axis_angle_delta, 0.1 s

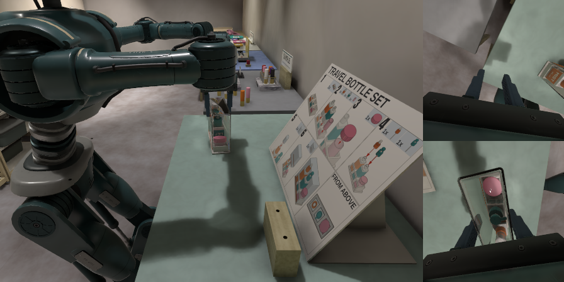R 422 60 111, 0 -1 -100, -100 5 0, 57. L 409 301 122, 0 0 -100, 6 -100 0, 36. Base. Camera 283 -741 428, 13 88 -46, 99 -15 -2

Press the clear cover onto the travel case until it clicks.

right position: 0.0 0.0 -0.6; gripper: 5.1
left position: 0.0 0.0 0.0
base: 0.0 0.0 0.0
